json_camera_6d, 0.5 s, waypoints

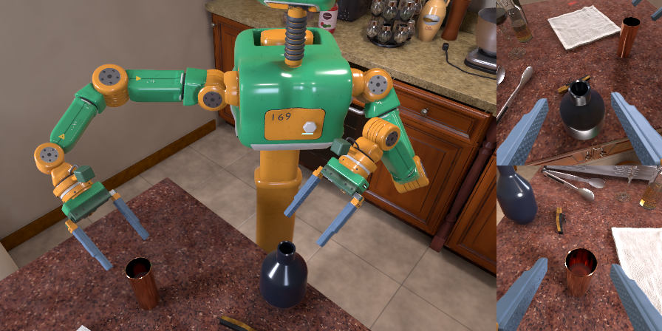R -243 163 759, 63 77 4, -61 53 -59, 80. L 112 116 748, -63 78 4, -61 -52 60, 80. Camera 1695, 0 -75 -66
{"right": {"position": [-0.243, 0.163, 0.759], "rotation": [0.480, -0.347, -0.806, -0.609, 0.530, -0.591], "gripper": 0.080}, "left": {"position": [0.112, 0.116, 0.748], "rotation": [-0.487, -0.353, -0.799, -0.607, -0.521, 0.600], "gripper": 0.080}}

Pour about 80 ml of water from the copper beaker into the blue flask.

{"right": {"position": [-0.238, 0.180, 0.768], "rotation": [0.475, -0.342, -0.811, -0.618, 0.525, -0.584], "gripper": 0.080}, "left": {"position": [0.106, 0.126, 0.750], "rotation": [-0.487, -0.353, -0.799, -0.607, -0.521, 0.600], "gripper": 0.080}}
